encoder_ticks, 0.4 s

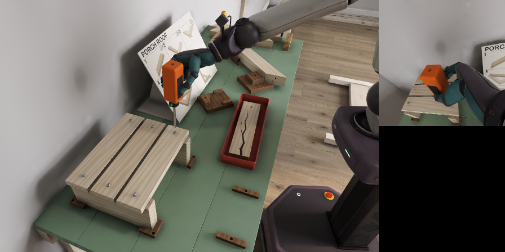R joints 13 21 9 97 79 17 -25, 679 56 293, 40 70 -59, 87 -50 0, 36, tips 15 20 125, 23 71 125, 5 71 125, -10 42 56, -22 41 51. Torso joints 603. Base. Camera 608 679 721, 3 -74 -67, -100 -5 0
2190,2284,2152,3152,2947,2241,1759,36,15,20,125,23,71,125,5,71,125,-10,42,56,-22,41,51,603,0,0,2048

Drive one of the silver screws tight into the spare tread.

2204,2295,2173,3162,3007,2228,1691,21,18,52,115,21,54,121,5,55,119,-11,42,56,-21,40,52,604,0,0,2048
